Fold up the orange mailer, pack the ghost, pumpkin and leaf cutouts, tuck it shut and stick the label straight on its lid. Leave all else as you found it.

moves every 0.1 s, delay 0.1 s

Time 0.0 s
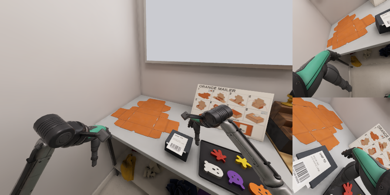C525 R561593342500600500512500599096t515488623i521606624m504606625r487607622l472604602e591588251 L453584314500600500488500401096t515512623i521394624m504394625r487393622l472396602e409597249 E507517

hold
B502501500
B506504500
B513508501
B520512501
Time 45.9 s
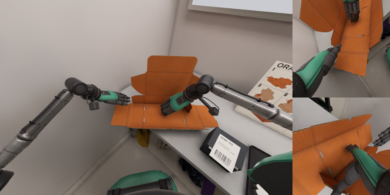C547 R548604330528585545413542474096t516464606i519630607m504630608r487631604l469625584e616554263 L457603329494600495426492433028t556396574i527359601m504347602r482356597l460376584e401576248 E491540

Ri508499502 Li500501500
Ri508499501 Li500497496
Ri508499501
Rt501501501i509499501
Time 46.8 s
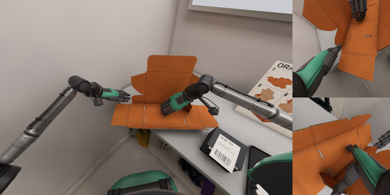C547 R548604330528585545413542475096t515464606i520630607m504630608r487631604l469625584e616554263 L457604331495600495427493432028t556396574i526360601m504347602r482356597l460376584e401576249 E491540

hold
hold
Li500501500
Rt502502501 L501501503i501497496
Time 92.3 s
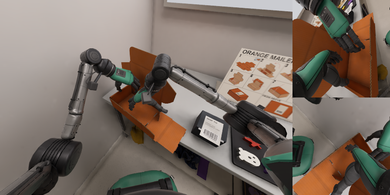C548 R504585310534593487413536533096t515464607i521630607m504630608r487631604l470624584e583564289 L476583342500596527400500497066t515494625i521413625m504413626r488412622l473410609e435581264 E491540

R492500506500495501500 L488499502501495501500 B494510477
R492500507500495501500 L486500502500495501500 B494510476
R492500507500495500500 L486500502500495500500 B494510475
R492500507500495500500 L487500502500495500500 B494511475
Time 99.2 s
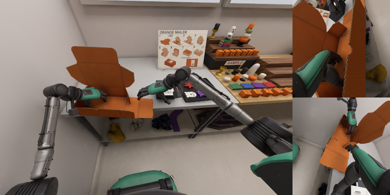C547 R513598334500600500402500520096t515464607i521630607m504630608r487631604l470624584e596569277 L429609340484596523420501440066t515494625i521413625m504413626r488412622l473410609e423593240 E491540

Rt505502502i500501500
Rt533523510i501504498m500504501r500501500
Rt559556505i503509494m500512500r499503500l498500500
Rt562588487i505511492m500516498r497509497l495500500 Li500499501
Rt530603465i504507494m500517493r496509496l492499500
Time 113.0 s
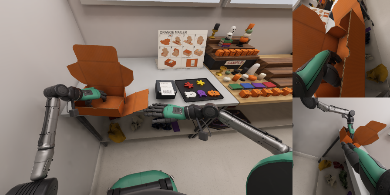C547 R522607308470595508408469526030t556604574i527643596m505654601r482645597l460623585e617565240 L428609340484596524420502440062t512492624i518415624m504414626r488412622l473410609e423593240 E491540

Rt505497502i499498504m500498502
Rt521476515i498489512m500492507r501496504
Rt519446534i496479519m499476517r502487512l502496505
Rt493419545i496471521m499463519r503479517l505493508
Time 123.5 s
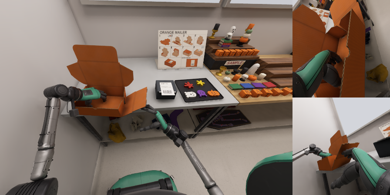C547 R494604315401514505494432573096t515488623i521606624m504606625r488607621l472603603e570598220 L428609340484596524420502440062t512492624i518416624m504414626r488412622l473410609e423593240 E491540

R479479511505500500500e495503514
R479479511505500500500e492504513
R478479511505500501500e491504514
R478479511505500501500
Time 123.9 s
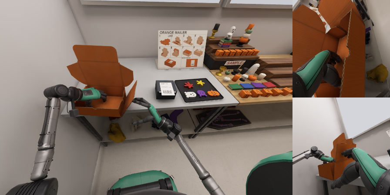C547 R485595319401513505494427568096t515488623i521605624m504606625r488607621l472603603e567600226 L428609340484596524420502440062t512492624i518415624m504414626r488412622l473410609e423593240 E491540

R478479511505499500500i501501500e497501519
R476478511505499500500e499501522
R472482509504499500500i503508497e493501520
R468487508503499500500i503509497e485502516 Lt500501500m500499500
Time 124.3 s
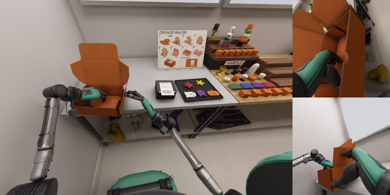C547 R477587323401511506495423563096t515488623i521604625m504606625r488607621l472603603e565600233 L428609340484596524420502440063t513493624i518416625m504413626r488412622l473410609e423593240 E491540

R467493506503499499500i501504498e481501514 Li502496501
R470499505i500502499e483501513 Lt503501500i503495501
R477503508500497494500i499500500e498499521 Li503495501
R484505512497495489500e514495532 Li504494501
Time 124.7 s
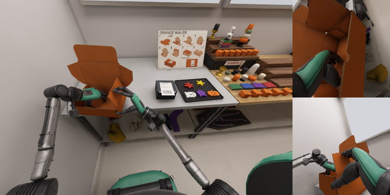C547 R465586325401514504491421561096t515488623i521603625m504606625r488607621l472603603e559601240 L429609340484596524420502440063t513493624i518416625m504413626r488412622l473410609e423593240 E491540

R487507512494496486500e525492534 Li504494501
R488508508491499486500m500500501e526491530 Lt503502501i504493501
R491507504493500490500t496502501e517494518 Lt503502501i505493501
Re506497507 Li505492501
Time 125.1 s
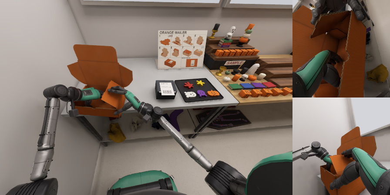C547 R461588327405531498476430567096t518486622i521605624m504607626r489608621l472603603e568597252 L428609340484596524420502440064t514493625i519415626m504413626r488412622l473410609e423593240 E491540

Rt496503501r498499501 Li506492500
R499502503t496504501 Li506491500
Rt495505501r497499501 Li506491499
Rt495506501m500500499e494503495 Li506491499
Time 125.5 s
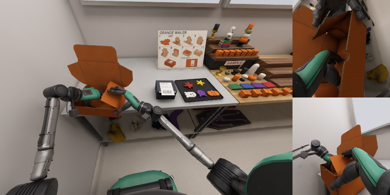C547 R461589327405532498475430567096t516486622i521605624m504606626r488608622l472603603e569597252 L428609340484596525420502440064t516493625i520415626m504413626r488412622l473410609e423593240 E491540

Rr497498501e489504491 Lt502502499
Rt496505501 Li506492499
Rt496505501e492502494 Lt502503499i505492499
R500503504
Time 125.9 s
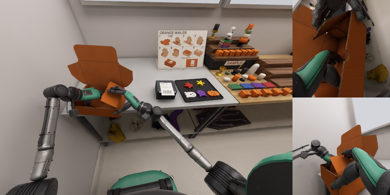C547 R460589327405532498475430567096t515487622i521605624m504606625r487607622l472603603e566598249 L428609340484596524420502440066t516494624i521412625m504413626r488412622l473410609e423593240 E491540

Rt496506501r499499500 Li505493500
Rt496507501
hold
Rt495504500 Lt501502501
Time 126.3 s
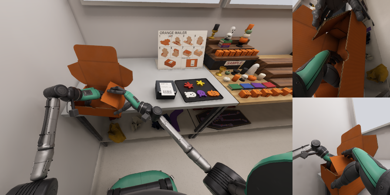C547 R461589327405532498475430567096t516490623i521605624m504606625r487608622l472603603e565599249 L428609340484596524420502439067t516494624i521412625m504413626r488412622l473410609e423593240 E491540

hold
Li504493501
Rt495503500 Lt501501500i504494501
Rr499497500
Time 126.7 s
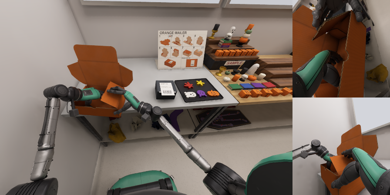C547 R460589327405532498475430567096t515490623i521605624m504606625r487608621l472603603e565599249 L428609340484596524420502440067t516495625i522411626m504413626r488412622l473410609e423593240 E491540

Rt496503500 Li504495500
Lt500501500
Li503495500
Rt496502500r499497501
Li503496500
Rr499497502 Lt500499500
Li503496499
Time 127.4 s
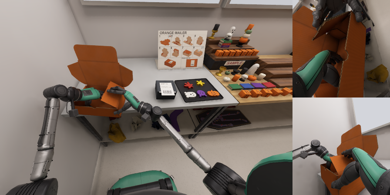C547 R460589327405532498475430567096t515490622i521605624m504606625r487607621l472603603e565599249 L428609340485596525420503440068t515495624i521412626m504413626r488412622l473410609e423594240 E491540

hold
hold
Li503497500
hold
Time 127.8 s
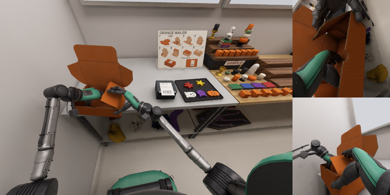C547 R460589327405532498475430567096t515490622i521605624m504606625r487607622l472603603e565599249 L428609340484596524420502440068t515495624i521411625m504413626r488412622l473410609e423593240 E491540

Rt497503500 Lt501498500
Li504498501
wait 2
Rr499497500 Lt501497500
Li503499500
hold
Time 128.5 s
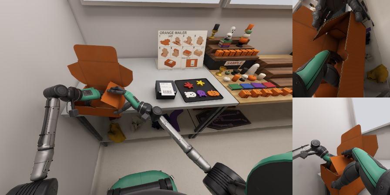C547 R460589327405532498475430567096t516491622i521605624m504606625r487607621l472603603e565599249 L428609340485596524420503440068t515495624i521411625m504413626r488412622l473410609e423593240 E491540

R500504503499499498500
R499509504497496495500 Lt501496501
R498512505495496491500t496502501 Li503500501
R497512505494498488500
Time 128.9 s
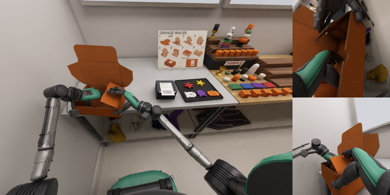C547 R460591327408538493469434569096t516491623i521606624m504606625r488607621l472603603e568597254 L428609340484596524420502440068t515495625i521411625m504413626r488412622l473410609e423593240 E491540

R497510505495501487500t495501500
R497506503496503488500t495502500r498497502e525480531
R497503502496504488500e511490515 Lt501496500i503500501
R496501502496505488500
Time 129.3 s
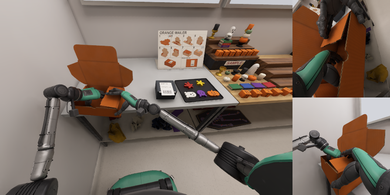C547 R459593327415553493460445573096t514491623i521606624m504606625r487606622l473603603e577590265 L428609340484596524420502440067t515494625i521412625m504413626r488412622l473410609e423593240 E491540

R497500503496505489500 Li503500501
R498501504498504493500r499499500
Rt500502500 Li503500500
Rt501502500
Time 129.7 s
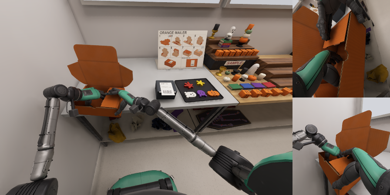C547 R458593328421561496459451577096t512490622i521606624m504606625r487605622l473603603e572593261 L428609340485596524420503440065t515493625i521412626m504413626r488412622l473410609e423593240 E491540

Rr499500499 Li503501500
Rt501501501r499501499 Lt501498500
hold
Rt501502501
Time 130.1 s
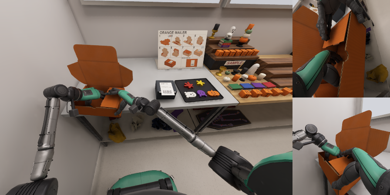C547 R458593328421561496459451577096t514490622i521606624m504606625r488606621l473603603e572593261 L428609340485596524420502440066t515493625i521412625m504413626r488412622l473410609e423593240 E491540

hold
Rt501503500
Rt501503501r498500501
Rt501503501
Rt501502501
Rr499500500
hold
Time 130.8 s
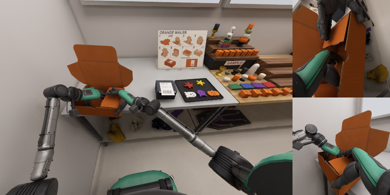C547 R458594328421561496459451577096t516491623i521606624m504606625r487607622l473603603e572593261 L428609340485596524420503440066t515493624i521412626m504413626r488412622l473410609e423593240 E491540

Li503501501
Rt501502500
Lt501498499i503502500
hold
Rt500501500
Lt502498500
hold
Lt502498501i503502501
Rt499501500
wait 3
Li503502501
hold
hold
Lt502499501
hold
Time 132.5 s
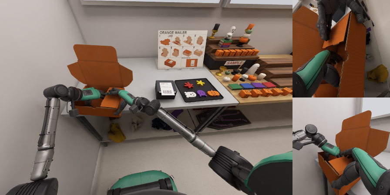C547 R458593328421561496459451577096t516492622i521606624m504606625r487607622l473603603e572593261 L429609340485596524420503440066t515493624i521413625m504413626r488412622l473410609e423593240 E491540

hold
Li503501501
hold
Rt499501500
R500501502499500499500 Lt502499500
R503502502500497494500
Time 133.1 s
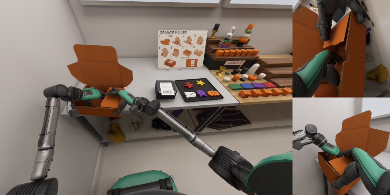C547 R458593328421561496459451577096t516492622i521606624m504606625r487607622l473603603e572593261 L429609340485596524420503440065t515493625i521413626m504413626r488412622l473410609e423593240 E491540

R506504503502493489500
R505505506503490485500
R503506510503490483500 Lt502500499
R500505513504490483500t495501501r500498500 Li503501500
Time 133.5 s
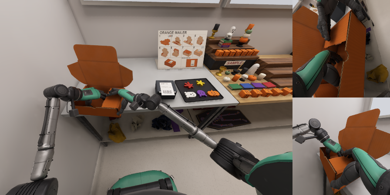C547 R461595329434575491442457570096t520491622i521606624m504606625r487608621l473603603e574588270 L428609340485596524420502440065t515492625i521412626m504413626r488412622l473410609e423593240 E491540

R499505514504491483500
R499505513505491483500t491503501 Lt501502500
R498506512506491482500t490505500
R498506511507492483500t493504500 Lt501503501i504505501
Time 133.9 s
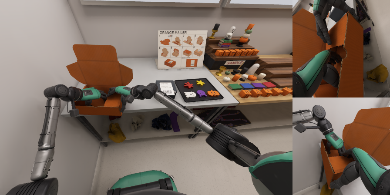C547 R461597333455589490426469559096t513492623i521606624m504606625r488607621l473603603e571581280 L429609340484596524420502440065t516492624i520411625m504413626r488412622l473410609e423593240 E491540

R498505510508493483500t500497500r499499501
R500506509509493484500t503496501
R500506509509493485500t504496501 Lt500503500i504505500
R501507509510494486500 Lt500504500
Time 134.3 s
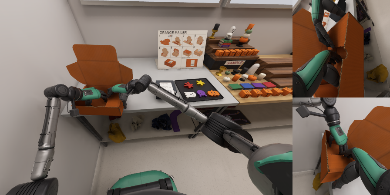C547 R462599337476597498414480548096t514489623i521606624m504606625r488607622l473603603e566576287 L429609340484596524420502439065t516492625i521411626m504413626r488412622l473410609e423593240 E491540

R501506509512494487500 Li504506500
R502507508512492487500t500499500 Lt500504500
R502507508512491488500
R502507509512490490500m499499501 Lt500504500
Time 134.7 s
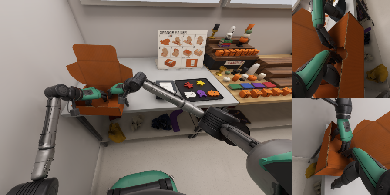C547 R464602340493599514407489535096t515487623i521606624m505607625r487606622l473603603e564572291 L429609340484596524421502439066t516493624i521411625m504413626r488412622l473410609e423593240 E491540

R503508509511488492500m499499501 Li504506501
R504508510510486492500r500501500
R504507510509486492500 Lt499505500i504507501
R504506508508488493500
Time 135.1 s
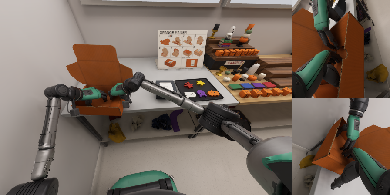C547 R466604344500596528401496516096t515488623i521607624m504607625r487607622l473603603e564569293 L429609340484596524421502439067t515494624i521411625m504413626r488412622l473410609e423593240 E491540

R503505506506492495500
R501503504503495497500
R500502503i500498501 Lt500502500i504508501
hold
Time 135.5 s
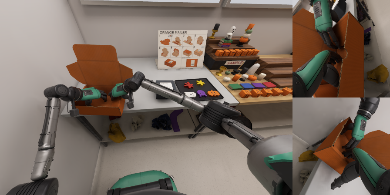C547 R467605346502594534400500507096t515488623i521607624m504606626r487607622l473603603e564568294 L429609340485596524420503439069t514496625i521411625m504413626r488412622l473410609e423593240 E491540

Lt501500500
Rt501504501i500501500m500496500r501496500l499498501 Li503509500
Rt503517502m500483501r500489502l499487506 Lt501499500
Rt504526503m500490501r499480503l496486506
Rt505542501i500496501m500503500r497480502l496483506 Lt501498500i503510500
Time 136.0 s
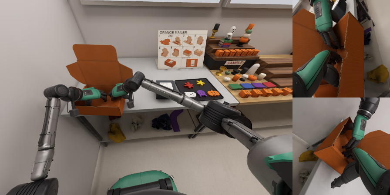C547 R467605346502594534400500507090t517498625i521607624m504600626r487600623l472594607e564568294 L429609340485596524420503439069t514496624i521411625m504413626r488412622l473410609e423593240 E491540

Rt503535499i500498500m500495499r498480500l498482504
Rt503529497i501487503m500481499r499481499l499482503 Lt502497500
Ri502481504m500483501r499481498l502483501 Lt502496500
Rt502521495i503480503m500481498r500481497l504483499 Li503511501
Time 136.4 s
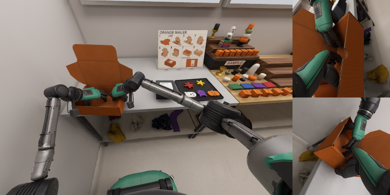C547 R467605346503594534400500507044t521532626i522594628m504588626r484580624l469571613e564568294 L429609340485596524420503439069t514497624i521411625m504413626r488412622l473410609e423593240 E491540

Rt501520494i502480501m500482496r501482496l505484498 Lt502495500
Ri500480499m501482495r503483495l505484497
Ri498481498m501483493r504483494l506485496
Ri498482497m501484492r505484493l506485496 Lt502496501
